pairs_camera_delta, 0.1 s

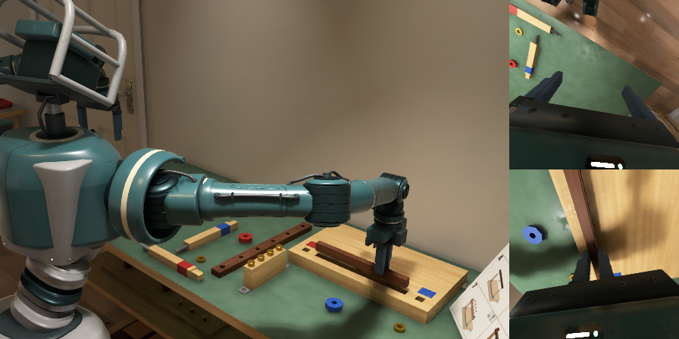R 309 236 1297, -2 93 36, 67 -26 70, 15. L -428 -103 1495, -2 93 36, -89 -18 41, 110. Base. Camera 764, 2 -93 -36

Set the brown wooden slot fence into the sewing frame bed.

R: position x=-1 y=+1 z=+1 rotation rx=+0.6 ry=-0.2 rz=+0.4 grip=-15 | L: position x=+0 y=+0 z=+0 | base forward=+0 left=+0 turn_left=+0.0
